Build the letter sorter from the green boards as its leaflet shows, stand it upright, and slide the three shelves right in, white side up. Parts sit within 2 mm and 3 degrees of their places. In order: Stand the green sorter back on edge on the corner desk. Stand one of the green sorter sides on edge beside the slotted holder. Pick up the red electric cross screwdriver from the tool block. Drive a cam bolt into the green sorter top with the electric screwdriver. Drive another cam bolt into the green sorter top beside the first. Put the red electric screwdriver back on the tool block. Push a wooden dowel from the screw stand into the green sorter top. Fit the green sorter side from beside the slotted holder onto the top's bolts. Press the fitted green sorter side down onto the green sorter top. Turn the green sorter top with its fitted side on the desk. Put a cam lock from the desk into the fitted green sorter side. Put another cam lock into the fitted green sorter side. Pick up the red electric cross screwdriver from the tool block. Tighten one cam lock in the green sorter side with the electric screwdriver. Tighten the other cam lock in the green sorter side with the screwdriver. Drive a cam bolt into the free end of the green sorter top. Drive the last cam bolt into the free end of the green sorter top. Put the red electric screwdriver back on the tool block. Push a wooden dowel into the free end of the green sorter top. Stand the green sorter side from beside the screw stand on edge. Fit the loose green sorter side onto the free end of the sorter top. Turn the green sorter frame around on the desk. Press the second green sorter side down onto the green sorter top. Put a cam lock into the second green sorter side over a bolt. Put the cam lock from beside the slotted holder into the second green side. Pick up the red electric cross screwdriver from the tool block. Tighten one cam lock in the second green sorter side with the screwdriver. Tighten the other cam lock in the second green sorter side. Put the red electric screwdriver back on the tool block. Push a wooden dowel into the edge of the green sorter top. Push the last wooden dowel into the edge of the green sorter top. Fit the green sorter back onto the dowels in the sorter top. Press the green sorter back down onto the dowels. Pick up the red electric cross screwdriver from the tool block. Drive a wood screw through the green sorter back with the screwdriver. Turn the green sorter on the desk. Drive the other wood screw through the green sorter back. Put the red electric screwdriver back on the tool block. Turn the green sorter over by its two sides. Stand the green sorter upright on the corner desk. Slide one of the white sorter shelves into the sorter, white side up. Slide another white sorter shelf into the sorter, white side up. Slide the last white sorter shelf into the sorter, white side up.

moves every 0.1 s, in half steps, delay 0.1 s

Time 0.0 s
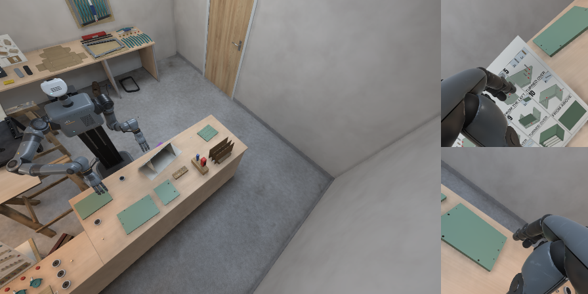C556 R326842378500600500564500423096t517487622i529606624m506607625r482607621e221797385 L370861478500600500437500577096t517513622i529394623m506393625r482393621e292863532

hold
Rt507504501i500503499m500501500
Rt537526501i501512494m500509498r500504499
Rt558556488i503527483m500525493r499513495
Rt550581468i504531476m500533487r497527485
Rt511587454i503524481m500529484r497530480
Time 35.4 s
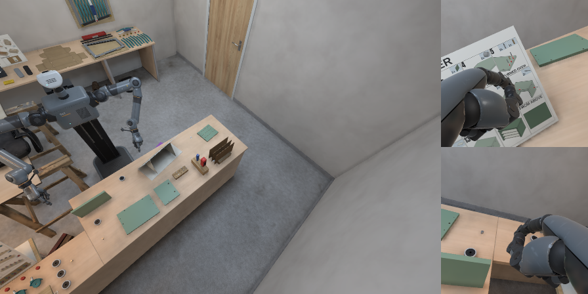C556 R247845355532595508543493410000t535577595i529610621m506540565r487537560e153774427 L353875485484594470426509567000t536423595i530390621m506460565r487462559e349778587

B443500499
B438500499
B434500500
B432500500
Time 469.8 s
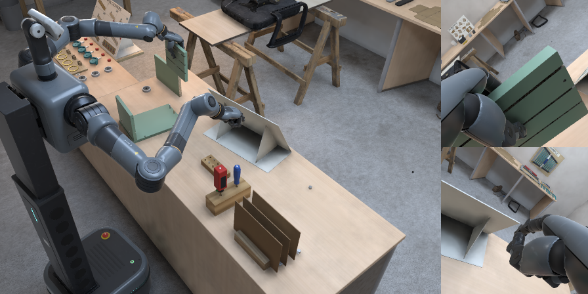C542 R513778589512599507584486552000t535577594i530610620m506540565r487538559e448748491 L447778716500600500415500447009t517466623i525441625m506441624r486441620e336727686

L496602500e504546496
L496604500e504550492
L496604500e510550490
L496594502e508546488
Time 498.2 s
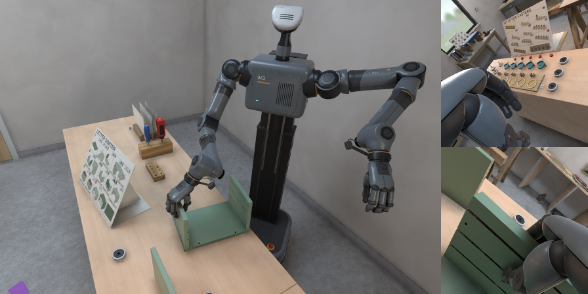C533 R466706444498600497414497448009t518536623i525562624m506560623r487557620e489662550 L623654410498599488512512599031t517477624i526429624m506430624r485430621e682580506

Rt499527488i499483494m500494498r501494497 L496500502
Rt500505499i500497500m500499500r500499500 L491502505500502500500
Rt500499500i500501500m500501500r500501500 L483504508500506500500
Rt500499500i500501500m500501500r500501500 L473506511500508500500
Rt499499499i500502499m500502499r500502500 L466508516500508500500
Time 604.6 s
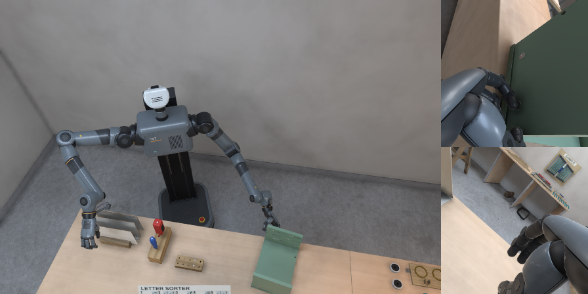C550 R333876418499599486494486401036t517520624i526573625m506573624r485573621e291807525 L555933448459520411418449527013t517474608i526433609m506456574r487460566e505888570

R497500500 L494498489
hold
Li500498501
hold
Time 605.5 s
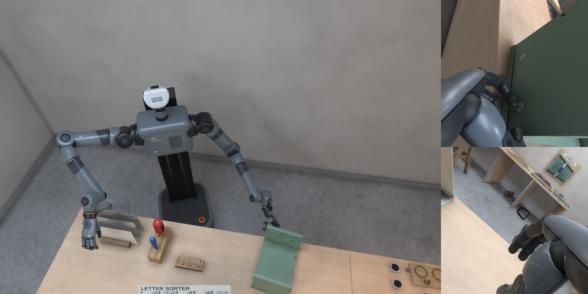C550 R336876419499599486493486401058t517510624i527584625m506584624r484584621e291811524 L555931451458520412418449527014t517474608i526432609m506456574r487460566e507887575

R565496502503504500500 L512448543505508488500
R572498503504506498500 L502432525511516478500
R574500501504506498500 L491422508516524466500
R577498501504506498500 L480418498519528458500
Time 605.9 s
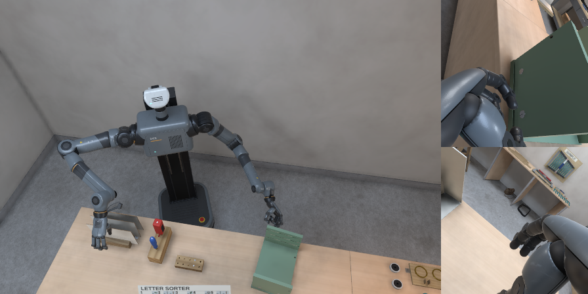C550 R351875420499599489489489401065t517506624i527587625m506587624r484588621e292824515 L557919460454531417415458531013t517474608i526433609m506456574r487460566e512881585

R580498504503506500500 L477416496520530456500
R581498505504504501500 L477416496521532455500
R581498505506506500500 L477416496521532455500
R578498502504506498500 L477418496523532456500
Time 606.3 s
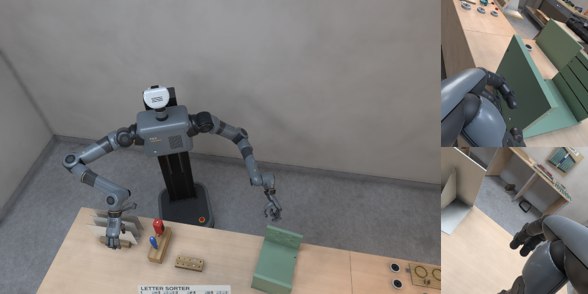C550 R369875421499600492485492401065t517506624i527587625m506588624r484588621e301836502 L552902460453560435413482546013t517474608i526433609m506456574r487460566e521871587

R578498502504506498500 L476418494523532456500e553426494
R580498504504506498500 L473416495521530455500e549422490
R580498504504506498500 L473418495521530455500
R578498502503504500500 L473418495521532455500
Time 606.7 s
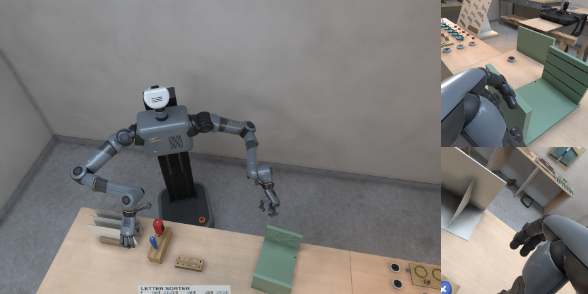C550 R384874421500600495481495402065t517506624i527587625m506588624r484588621e310841493 L548887460463581455421499561013t517474608i526433609m506456574r487460566e530859586

R575498503503504500500e563510457 L471420496522532458500
R571498504504506498500e557504463 L471420496522530458500
R560498505504504498500 L473424497522528458500
R548500503503504500500 L476432497519526461500
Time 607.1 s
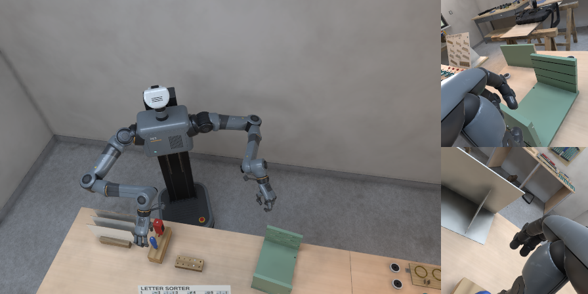C550 R402874423500600499476499403065t517506624i527587625m506588624r484588621e326844482 L542868459489597478442512581013t517474608i526433609m506456574r487460566e538837579

R533500502 L481448497514520472500
R521498500 L487466499507512483500
R510498501 L494484500504506493500
R504500501
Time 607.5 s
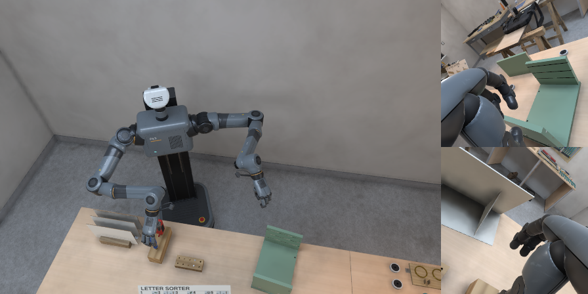C550 R409874423500600500475500403065t517506624i527587625m506588624r484588621e331845480 L539858459506599487455514588013t517474608i526433609m506456574r487460566e539829576

L501500501500500500500
L500500500
hold
hold
R497500500
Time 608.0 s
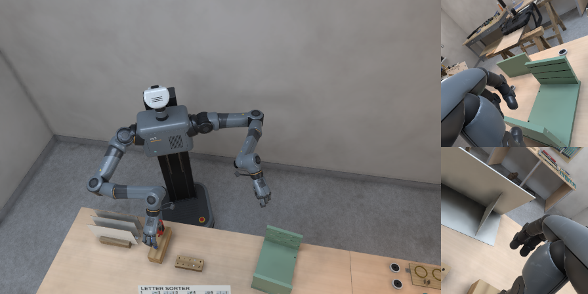C550 R409874423500600500475500403065t517506624i527587625m506588624r484588621e332845480 L539858459506599488456513589013t517474608i526433609m506456574r487460566e539828576

hold
hold
hold
R497500500 L499500499 B496500501
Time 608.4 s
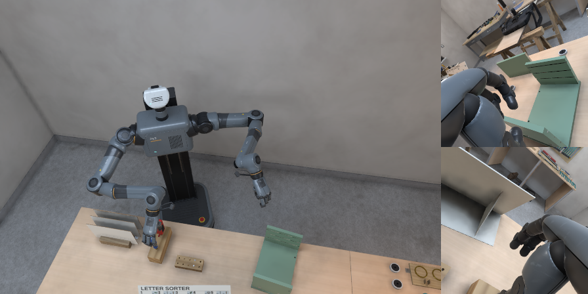C550 R409874423500600500475500403065t517506624i527587625m506588624r484588621e331845480 L539858459506599488456514589013t517474608i526433609m506456574r487460566e539828576

B483500501
B467500501
B456500500
R498488517 B454500500
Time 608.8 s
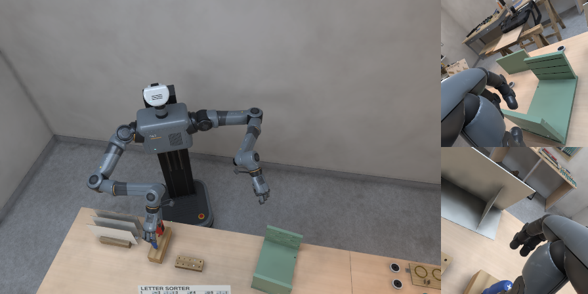C550 R407875434500600500475500403065t517506624i527587625m506588624r484588621e329845492 L537859471506599488456513589013t517474608i526433609m506456574r487460566e537828589

B459500501
B472500501
R502510486503502500500
hold
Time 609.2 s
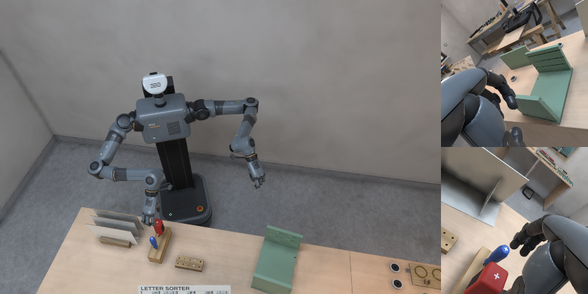C550 R404873449500600499475499403065t517506624i527587625m506588624r484588621e327845504 L534857486506599487455514588013t517474608i526433609m506456574r487460566e534829601

hold
hold
hold
hold
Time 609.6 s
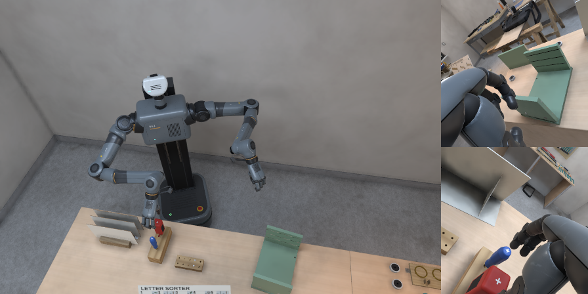C550 R404874447500600500474500403065t517506624i527587625m506588624r484588621e327845504 L535858483506599488455513589013t517474608i526433609m506456574r487460566e534828601

L500500500
hold
hold
hold
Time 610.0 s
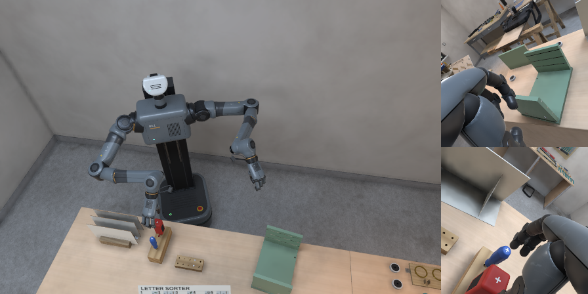C550 R404874447500600500474500403065t517506624i527587625m506588624r484588621e327845504 L535858484506599488455513589013t517474608i526433609m506456574r487460566e534828601

R498496506
R496498507
R497500503
hold
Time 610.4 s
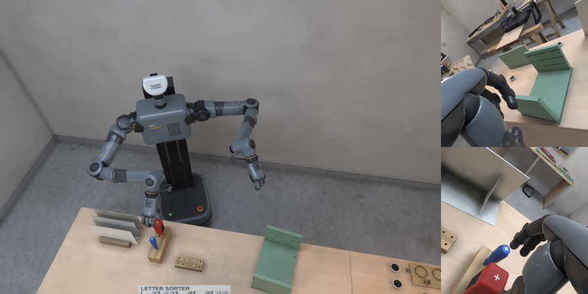C550 R404874448500600500474500403065t517506624i527587625m506588624r484588621e326845504 L535858484506599488455514588013t517474608i526433609m506456574r487460566e534828601

hold
hold
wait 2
R503510500500490500500t500504500i500498500m500499500r500497500
R506524502500482503500t500513500i499493500m500497500
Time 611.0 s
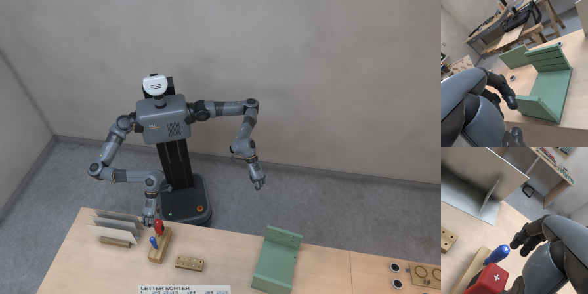C550 R404874448500600500474500403065t517506624i527587625m506588624r484588621e326845504 L535858484506599488455514588013t517474608i526433609m506456574r487460566e534828601

R504540504500484503500t500504500i500498500m500499500
R503552503501488501500t501512499i499493500m500495500
R501560501t500495500i500501500m500499500
R499566501500498500500
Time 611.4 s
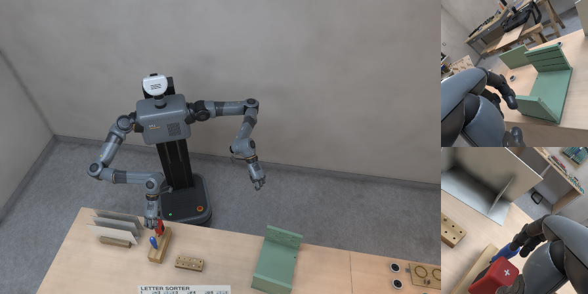C550 R405882448498600501486500401053t517514624i527583625m506585624r484585621e325847506 L535858484506599488455514588013t517474608i526433609m506456574r487460566e534828601

R499568501
R499566501e498518509
R499550501i500501500
R499534501
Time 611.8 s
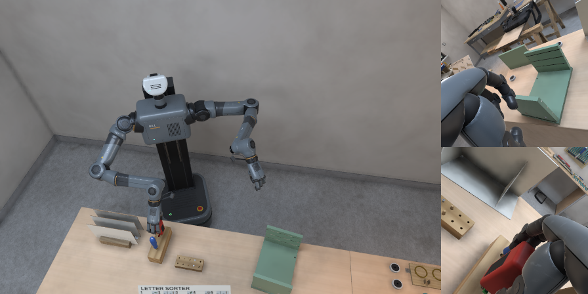C550 R405898448498600501487501401058t517509624i527584625m506585624r484585621e324853509 L535858484506599488455513588013t517474608i526433609m506456574r487460566e534829601

R500518503
R500504500
hold
hold
R500500500
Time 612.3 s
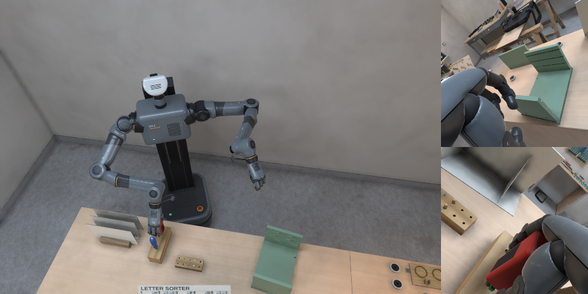C550 R405901448498600501486500401059t517509624i527584625m506585624r484585621e324854509 L535858484506599488455514588013t517474608i526433609m506456574r487460566e534829601

R500502500
R500504500
R500506500
hold
R499504501
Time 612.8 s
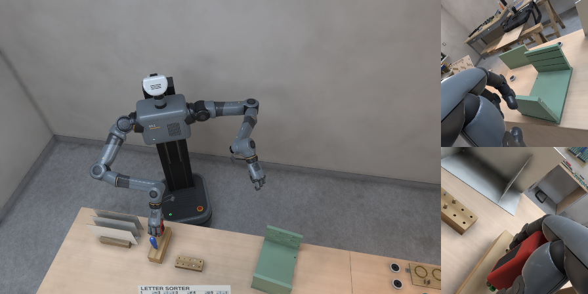C550 R405902448498600501486500401059t517509624i527584625m506585624r484585621e324855509 L535858484506599488455514588013t517474608i526433609m506456574r487460566e534829601

R499506501
R500506500
R500504500
R500504500
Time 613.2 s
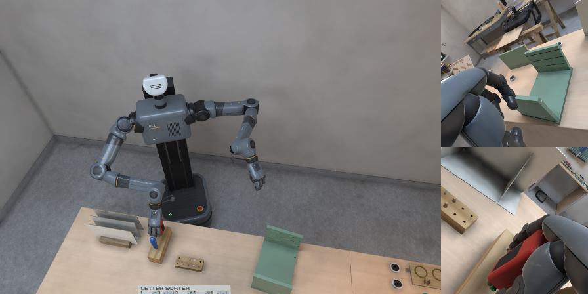C550 R405903448499600501486500401059t517509624i527584625m506585624r484585621e324855509 L535858484506599488455514588013t517474608i526433609m506456574r487460566e534829601

R500506500
R500500500
hold
hold
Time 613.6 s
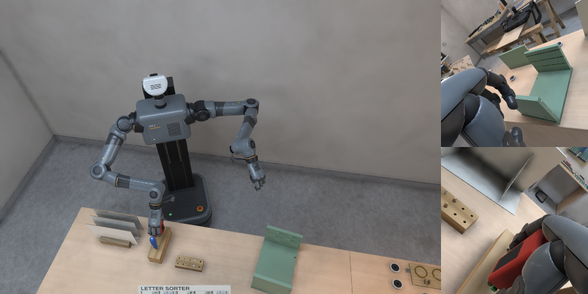C550 R405903448499600501486500401059t517509624i527584625m506585624r484585621e324855509 L535858484506599488455514588013t517474608i526433609m506456574r487460566e534829601

hold
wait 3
Lt500502502i500497504m500500503r500500501
Lt500510510i501487512m500498517r500501510
Lt500524515i502472515m500479539r500492535
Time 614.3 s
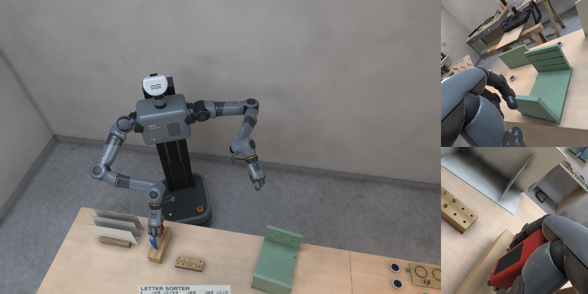C550 R405903448498600501487500401059t517509624i527584625m506585624r484585621e324855509 L535858484506599488455514588014t517475608i526432610m506456575r487460566e534829601

Lt500532511i503469509m500455545r498467551
Lt500526504i502476501m500446531r496441542
Lm500463511r496447519
Lt500507499m500477500r497470503
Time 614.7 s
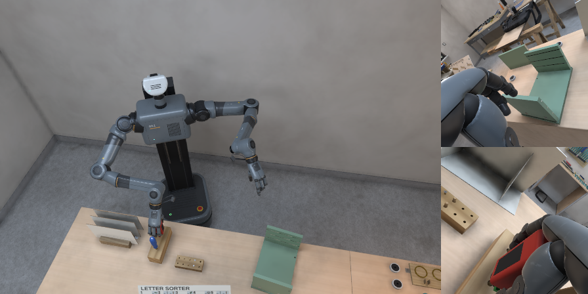C550 R405903448498600501486500401059t517509624i527584625m506585624r484585621e324855509 L535858484506599488455513589090t517508623i529395624m506408626r484417623e534829601

Lr499484498
hold
Ri500498500m500499500r500498500 Lt500499501i500502501m500501500r500498499
Ri500495500m500495500r500495500 L496498499t500494502i499507502m500508500r501508499
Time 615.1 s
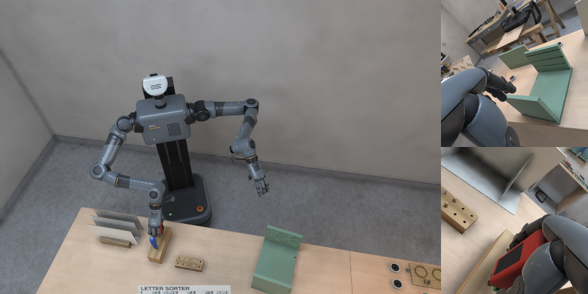C550 R405903448498600501486500401059t517509624i527584625m506585624r484585621e324855509 L535858484506599488455514588096t517513622i529394623m506394625r482394621e534829601

L491496498t500488502i499511501m500512500r501511500
Ri500495500m500495500r500495500 L487494494500502500500t500486501i499512500m500511499r501511500
Ri500495500m500495500r500495500 L484492494t500489500i499510500m500512500r501512500
Ri500495500r500495500 L480492493501502501500t500491499i499511500m500512500r501511500
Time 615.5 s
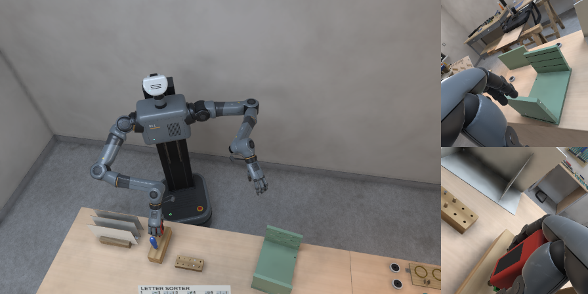C550 R405903448498600501486500401053t517509624i526578625m506579624r485579621e324855509 L533857483506599488456514589076t517499624i528407625m506406624r483407621e535828600

Ri500495500m500496500r500496500 L477490490501504501500t500489500i499512500m500512500r501511500
Ri500495500m500501500r500496500 L472488489t500487500i499511500m500512500r501512500
Rt501516499i499493499m500497499r500495500 L470486489501504499500t500499500i500499500m500501500r500505500
Rt502535493i499483496m500491498 L465482488501506499500t500496500i500501500m500501500r500504500
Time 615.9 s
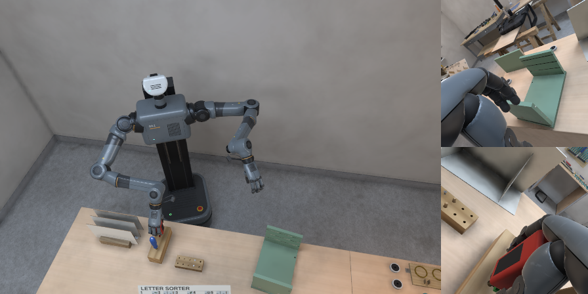C550 R405903448498600500486500401050t517509624i526574625m506577624r485574621e324855509 L528855481505599489458512590052t517488624i527420625m506420624r484420621e535827597

Rt504549484i498473491m500485496 L462482485501506501500t500499500i500505500m500503500r500502500
Rt504539485i498471490m500484495 L461482484501504501500t500496500i500505500
Rt505542483i497466488m500479494r500497500 L461482484501504501500t500496500i500505500m500504500
Rm500478494r501494500 L459482485501506501500t500495500m500501500
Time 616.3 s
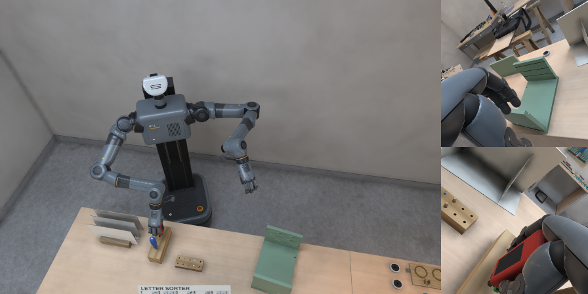C550 R405903448499600500486500401036t516522623i526573624m506575624r485571621e324855509 L519851478505599490461511592045t517485624i526423625m506424625r485424621e535827589

R499498501t506542482 L459482485501506501500t500499500m500501500
R499484501t506543481i497467487 L461482487500504500500t500499500
R499464501 L461482487500504500500
R501434501 L461480487501506501500
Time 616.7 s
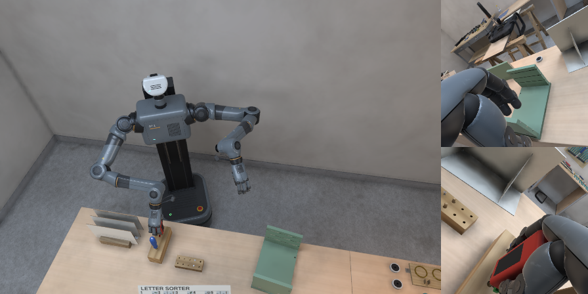C550 R405901448498600500487500401035t516521623i526572625m506574625r486566621e324854509 L510847474504599491465510593040t517482624i526425625m506425624r485424621e534829581

R503412500504500501500 L461480487501506501500
R503400497502496504500e504458480 L461482487501506501500
R503398500500492506500e504454480 L462482485501506501500
R503390497496488510500t507544481r500500501e509450478 L462482485
